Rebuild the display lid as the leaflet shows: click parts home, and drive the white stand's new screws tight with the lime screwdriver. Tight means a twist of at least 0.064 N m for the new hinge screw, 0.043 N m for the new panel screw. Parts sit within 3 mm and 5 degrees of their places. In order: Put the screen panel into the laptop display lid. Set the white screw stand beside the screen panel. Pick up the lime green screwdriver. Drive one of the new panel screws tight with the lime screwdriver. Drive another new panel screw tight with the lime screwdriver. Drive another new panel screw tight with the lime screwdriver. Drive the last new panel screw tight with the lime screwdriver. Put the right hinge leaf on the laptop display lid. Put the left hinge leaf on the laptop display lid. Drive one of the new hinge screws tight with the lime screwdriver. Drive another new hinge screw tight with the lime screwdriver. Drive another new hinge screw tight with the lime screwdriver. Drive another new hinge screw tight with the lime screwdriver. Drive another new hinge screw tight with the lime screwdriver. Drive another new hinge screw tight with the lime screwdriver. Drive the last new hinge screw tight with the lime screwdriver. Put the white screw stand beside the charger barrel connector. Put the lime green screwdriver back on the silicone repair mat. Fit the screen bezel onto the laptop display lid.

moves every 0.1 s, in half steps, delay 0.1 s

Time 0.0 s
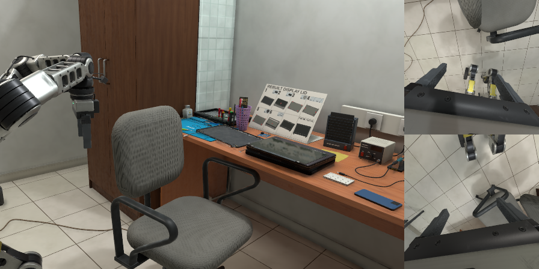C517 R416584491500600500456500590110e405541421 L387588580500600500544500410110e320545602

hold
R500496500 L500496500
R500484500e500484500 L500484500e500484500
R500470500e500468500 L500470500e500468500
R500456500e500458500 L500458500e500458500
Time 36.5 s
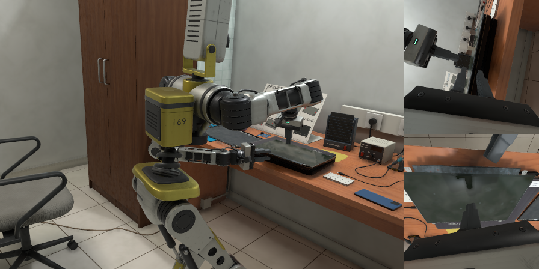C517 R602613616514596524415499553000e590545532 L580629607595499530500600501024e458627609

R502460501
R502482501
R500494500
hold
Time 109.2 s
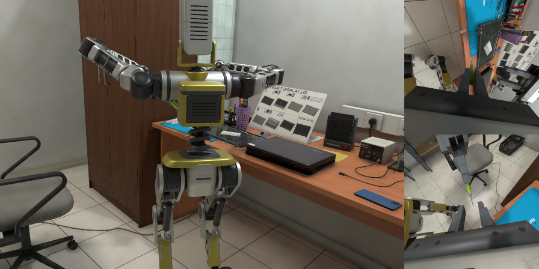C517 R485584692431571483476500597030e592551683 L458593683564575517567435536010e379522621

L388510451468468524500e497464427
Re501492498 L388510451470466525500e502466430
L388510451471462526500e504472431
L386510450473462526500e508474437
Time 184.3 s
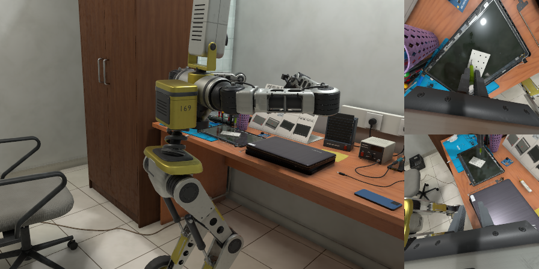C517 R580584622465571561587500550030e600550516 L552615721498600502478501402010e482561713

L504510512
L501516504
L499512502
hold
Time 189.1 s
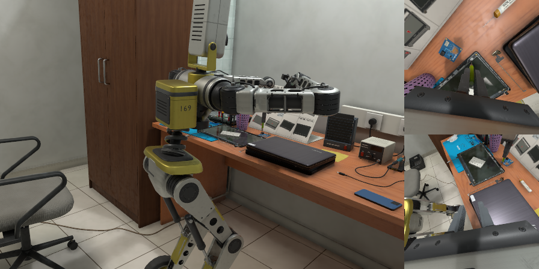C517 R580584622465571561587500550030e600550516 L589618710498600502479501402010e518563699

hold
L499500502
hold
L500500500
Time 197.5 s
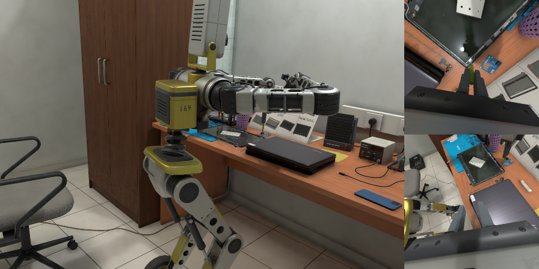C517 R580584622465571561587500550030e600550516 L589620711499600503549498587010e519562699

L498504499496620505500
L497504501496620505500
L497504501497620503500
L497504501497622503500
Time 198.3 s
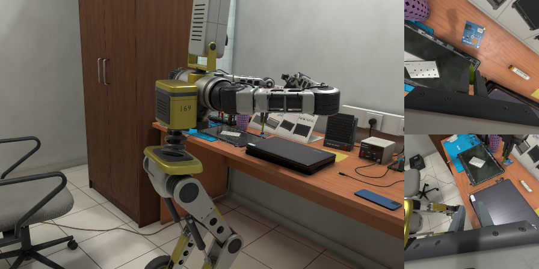C517 R580584622465571561587500550030e600550516 L589620710499600501573502432010e519561699

L499504504499612504500
L499504504499570502500
L499504502502526501500
hold
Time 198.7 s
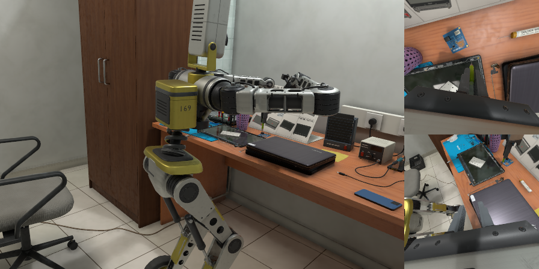C517 R580584622465571561587500550030e600550516 L589620710498600501528501404010e519561699

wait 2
L499500504
L499494504502490501500
L501490503502448501500
L502488501503404499500
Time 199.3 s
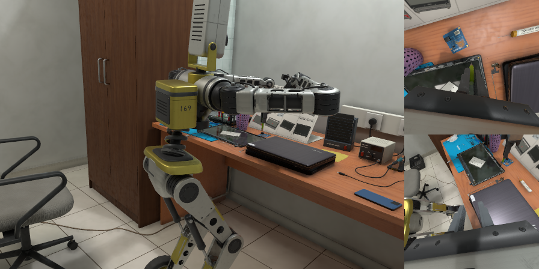C517 R580584622465571561587500550030e600550516 L589619711498600502534502406010e519561699

L503490499503384497500
L500492500503380497500
L500494500501380496500
L500494500501380498500
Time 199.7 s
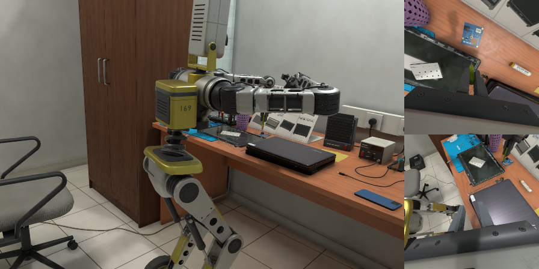C517 R580584622465571561587500550030e600550516 L589617711498600502593503465010e519560699

L500496500503380499500
L502498501503380499500
L502500501503380497500
L500500500503378497500
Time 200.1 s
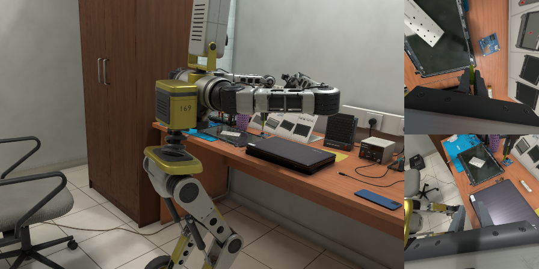C517 R580584622465571561587500550030e600550516 L589616711498600502586501551010e519561699

L500500500503378497500
L500500500503380499500
L500500500503380499500e498494499
L500500500503380497500
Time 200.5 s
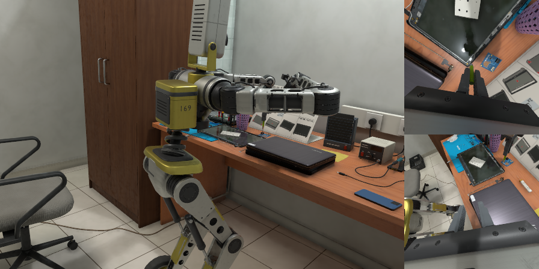C517 R580584622465571561587500550030e600550516 L589616711498600502514499599010e519560699

L500500500503380497500
L498500499501380498500
L498500499501378498500
L499500502503378499500
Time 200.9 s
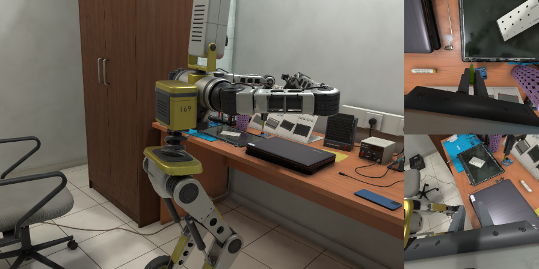C517 R580584622465571561587500550030e600550516 L589616711498600501431498572010e519560699

L500500500503380499500
L500500500503380499500
L500500500503380497500
L500500500503380497500
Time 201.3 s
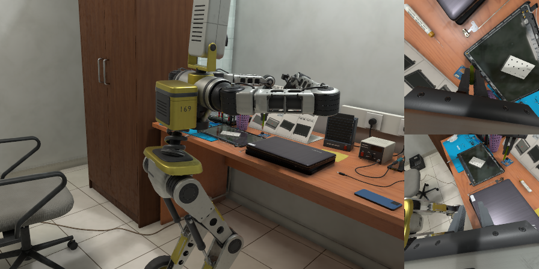C517 R580584622465571561587500550030e600550516 L589616711498600502400498491010e519561699

L498500499503380499500
L498500499503378499500
L501500498503378499500
L500500500501388498500
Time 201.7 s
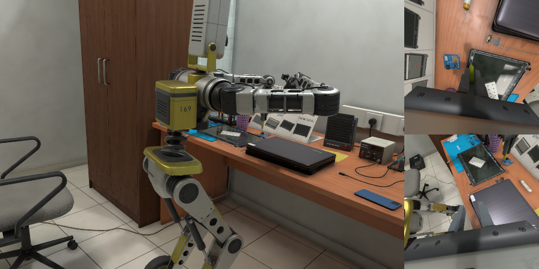C517 R580584622465571561587500550030e600551516 L589616711498600502446501416010e519561699

L500500500501430498500
L500500500500474500500
L500500500500496500500
hold
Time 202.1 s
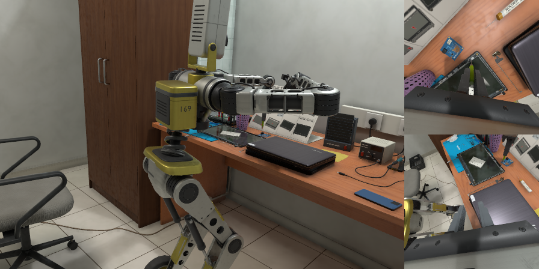C517 R580584622465571561587500550030e600551516 L589616711498600501485501401010e519562699

hold
L500506500500498500500
L501514498
L501514498
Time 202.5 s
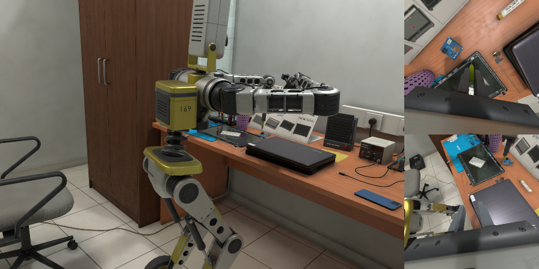C517 R580584622465571561587500550030e600551516 L589617711498600502486501401010e519562699

L500510500
L500508500
L500508500
hold
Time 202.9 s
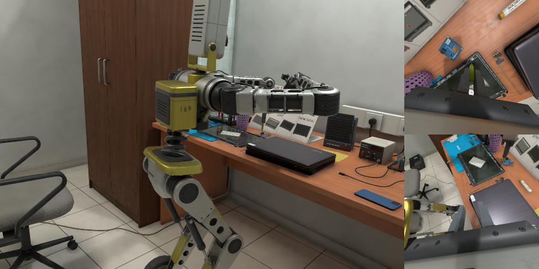C517 R580584622465571561587500550030e600550516 L589620710498600501486501401010e519563699

L500504500500508500500
L500504500500550500500
L500504500497594501500
L501504503497616501500
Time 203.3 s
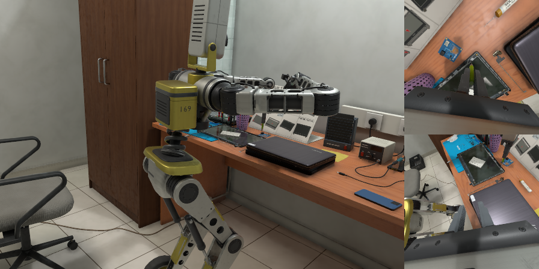C517 R580584622465571561587500550030e600550516 L589620710498600502462501407010e519563699

L501504503497622501500
L501504503497622501500
L502504501497620501500
L502504501498620499500
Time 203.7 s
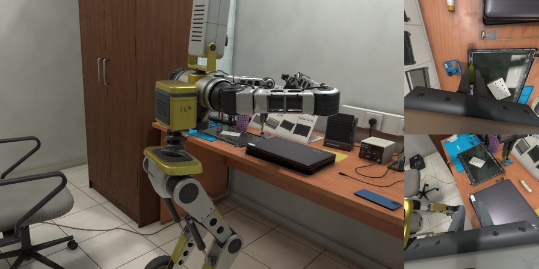C517 R580584622465571561587500550030e600551516 L589620711497600501404498472010e519563699

L503504499498622499500
L503504499497622501500
L501504498497622503500
L501504498495620502500
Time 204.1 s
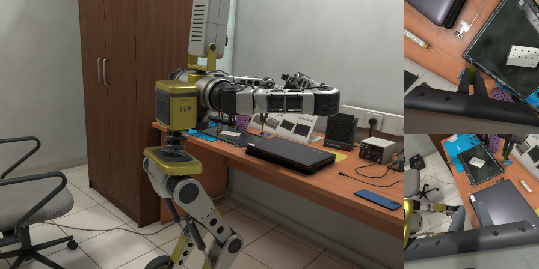C517 R580584622465571561587500550030e600551516 L589620711498600503418497558010e519562699

L501504498496620501500
L501504498496622501500
L501504498495622502500
L501504498497620503500
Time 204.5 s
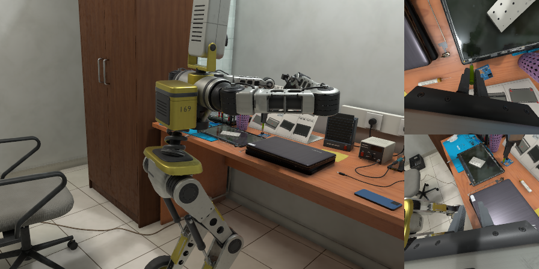C517 R580584622465571561587500550030e600551516 L589620711499600503495497600010e519562699

L499504497497620503500
L498504499497620503500
L497504501497620503500
L499504502497620503500
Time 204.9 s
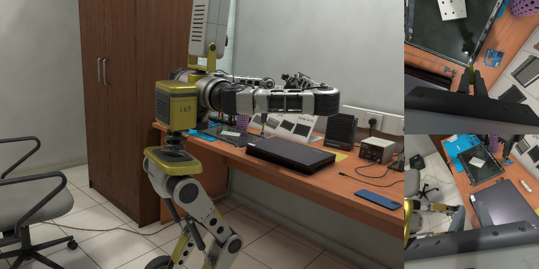C517 R580584622465571561587500550030e600551516 L589620710499600502575500567010e519562699

L500504500497622503500
L498504499499622504500
L498504499499620504500
L497504501499620504500
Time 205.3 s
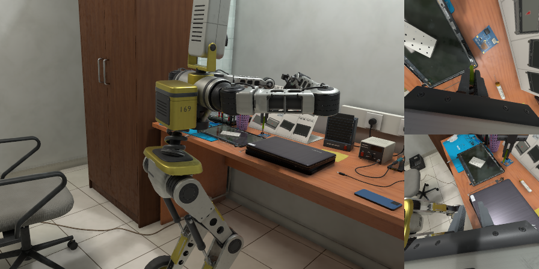C517 R580584622465571561587500550030e600551516 L589620710499600502598502483010e519562699

L497504501497620503500
L499504502497620503500
L499504502499612504500
L499504502499572502500
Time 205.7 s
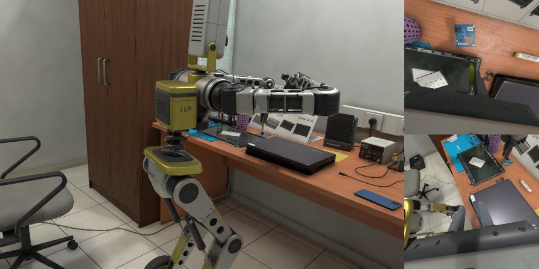C517 R580584622465571561587500550030e600551516 L589620710498600501549502413010e519562699

hold
L499504502502504501500
hold
hold
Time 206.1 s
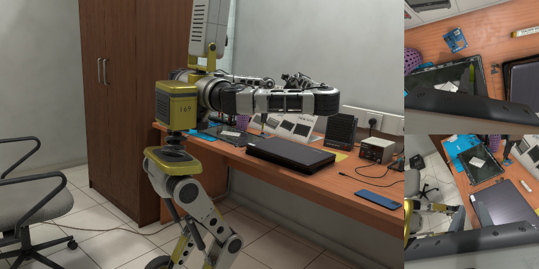C517 R580584622465571561587500550030e600551516 L589620710498600501529502404010e519561699

hold
L499498502
L499494502500490500500
L502490501501450498500
L502490501503404497500
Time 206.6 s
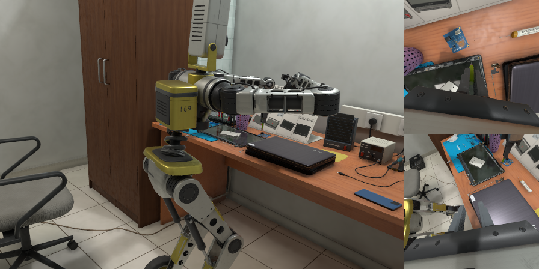C517 R580584622465571561587500550030e600551516 L589619711498600501535502406010e519561699

L500490500503384499500
L500492500503380499500
L501492498503380497500
L501494498503380497500
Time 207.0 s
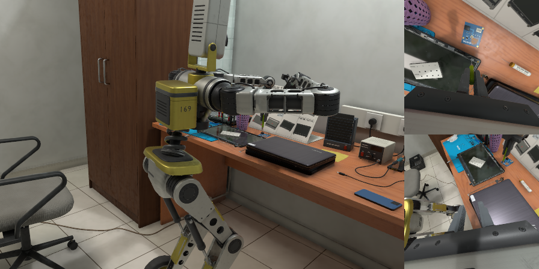C517 R580584622465571561587500550030e600550516 L589617711498600502594503465010e519561699

L500496500501380496500e501492503
L501498503501378498500
L501498503503378499500
L500500500503380499500
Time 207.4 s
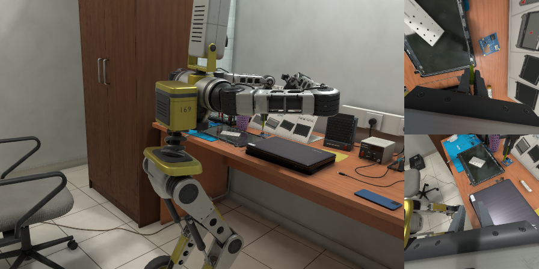C517 R580584622465571561587500550030e600551516 L589616711498600501585501552010e519560699

L498500499503380497500
L500500500503380497500
L500500500503380499500
L500502500503380499500
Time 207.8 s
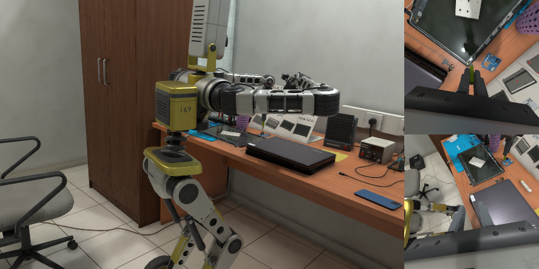C517 R580584622465571561587500550030e600551516 L589616711498600502513498599010e519560699

L500500500503378497500
L500500500503378497500
L500500500503380499500
L500500500503380499500
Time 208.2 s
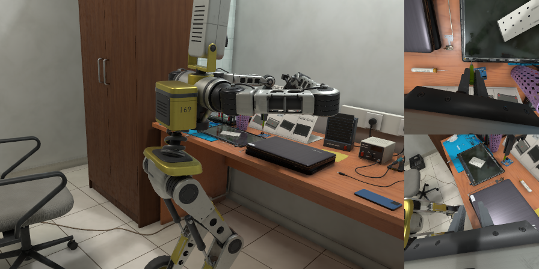C517 R580584622465571561587500550030e600551516 L589616711498600502430497571010e519560699

L500500500503380497500
L498500499503380497500
L498500499501378498500
L500500500501378498500
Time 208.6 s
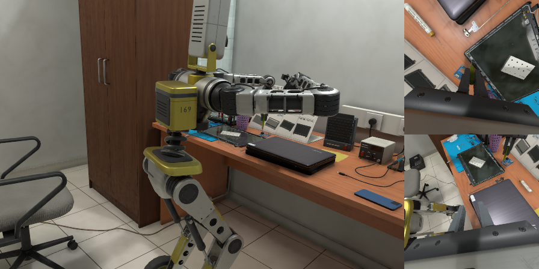C517 R580584622465571561587500550030e600551516 L589616710498600502401498490010e519561699

L500500500503380499500
L500500500503380499500
L500500500503380497500
L500500500503388497500
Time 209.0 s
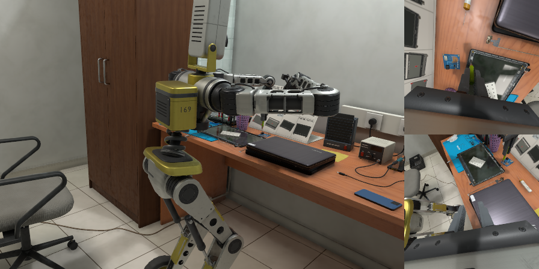C517 R580584622465571561587500550030e600551516 L589616711498600502446500416010e519561699

L500500500501428498500
hold
hold
hold
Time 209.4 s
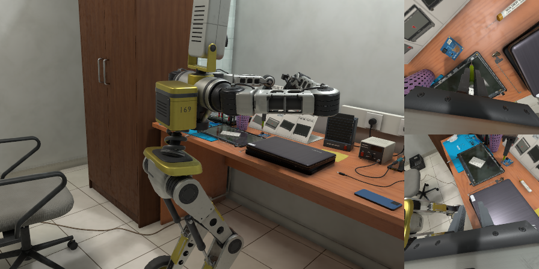C517 R580584622465571561587500550030e600551516 L589616711498600502486501401010e519561699

hold
L498506499
L498514499
L498516499
L500512500
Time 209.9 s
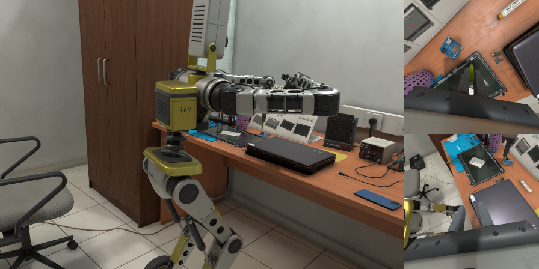C517 R580584622465571561587500550030e600551516 L589618710498600502486501401010e518562700

L500506500
L500504500
L500504500
L499504502500508500500
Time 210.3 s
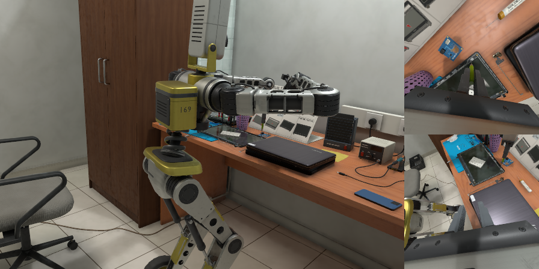C517 R580584622465571561587500550030e600551516 L589620710498600502486501401010e518563699

L499504502499550502500
L499504502499594502500
L500504500499616502500
L499504502497622501500
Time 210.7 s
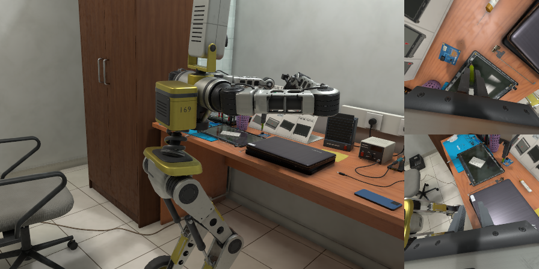C517 R580584622465571561587500550030e600551516 L589620710498600502443500418010e518563700

L501504503497622503500
L502504501497620501500
L500504500497620501500
L500504500497622501500
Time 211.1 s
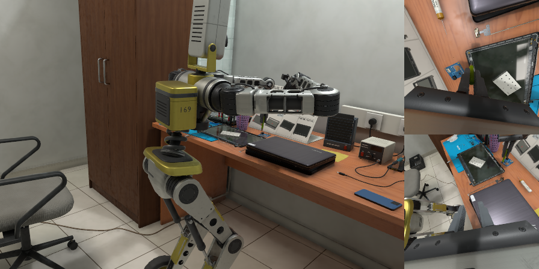C517 R580584622465571561587500550030e600551516 L589620711498600502400498494010e519562699

L502504501497622501500
L503504499497620501500
L503504499497620501500
L503504499496622501500
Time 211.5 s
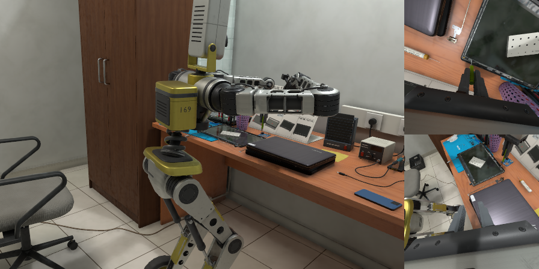C517 R580584622465571561587500550030e600551516 L589620711497600502433497574010e519562699

L503504499496622501500
L503504497496620501500
L503504497496620501500
L502504494495622502500
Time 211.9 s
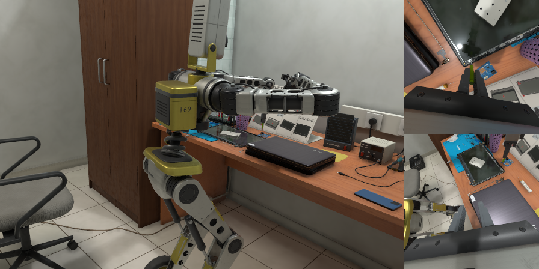C517 R580584622465571561587500550030e600551516 L589620711498600503517497599010e519562699

L502504494495622502500
L502504494493622502500
L500504494492620504500
L500504494492620504500
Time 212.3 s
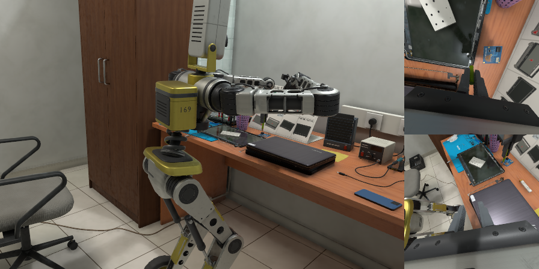C517 R580584622465571561587500550030e600551516 L589620711498600504588500548010e519562699

L500504494492622504500
L499504496494622504500
L498504495494620504500
L497504497494620504500
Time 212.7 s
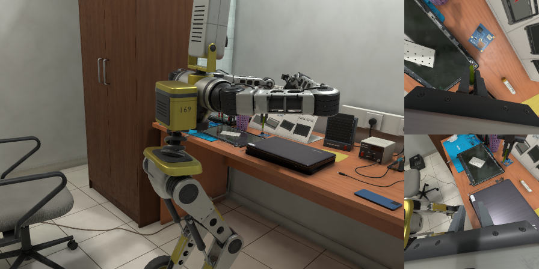C517 R580584622465571561587500550030e600551516 L589620711499600503592502461010e519562699

L497504497494622504500
L495504496496612505500
L495504496498570506500
L494504498499526504500
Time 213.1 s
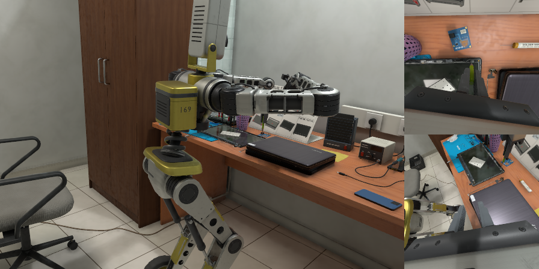C517 R580584622465571561587500550030e600551516 L589620711500600503533502406010e518562700

hold
hold
hold
L496498499
L496494499499490504500
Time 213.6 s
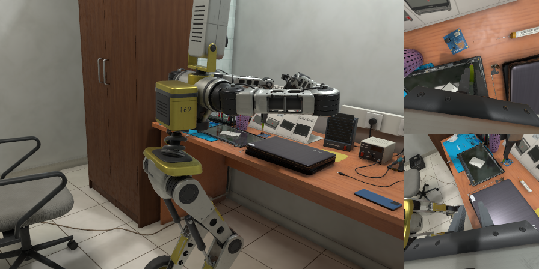C517 R580584622465571561587500550030e600551516 L589620710500600502528502404010e518562700

L496490499499450504500
L496490499499404502500e503490497
L501490498501382498500e503490499
L502492501503380497500e502490501
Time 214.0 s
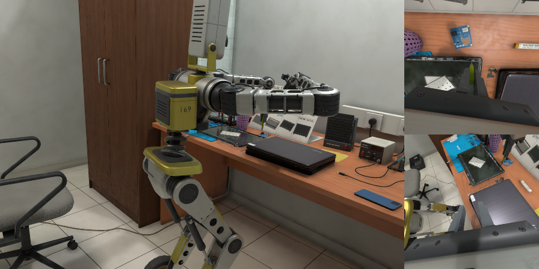C517 R580584622465571561587500550030e600550516 L589618710498600502569503428010e519560699

L500494500503380499500e498498499
L500492500503380499500
L500494500503380497500
L500498500503378497500
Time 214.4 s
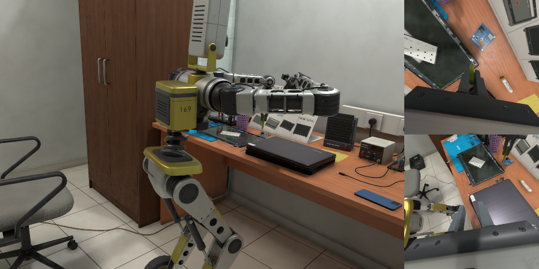C517 R580584622465571561587500550030e600551516 L589616710498600502600502509010e519560699

L500500500501378496500
L500500500501380498500
L499500502503380499500
L500500500503380499500
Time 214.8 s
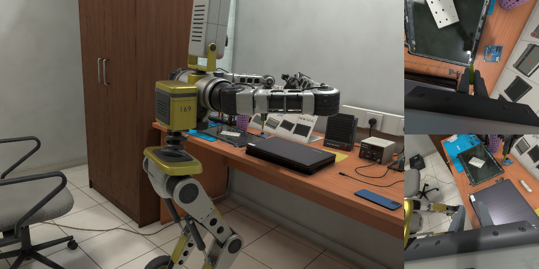C517 R580584622465571561587500550030e600551516 L589616710498600501555500584010e519560699

L500500500503380497500
L500500500503380497500
L499500502503378499500
L500500500503378499500
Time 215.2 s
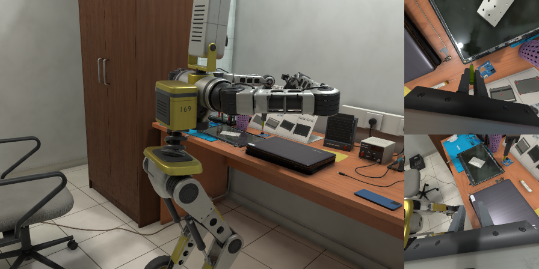C517 R580584622465571561587500550030e600551516 L589616710498600502469498595010e519560699

L500500500503380499500
L500500500503380497500
L500500500503380497500
L500500500503380499500
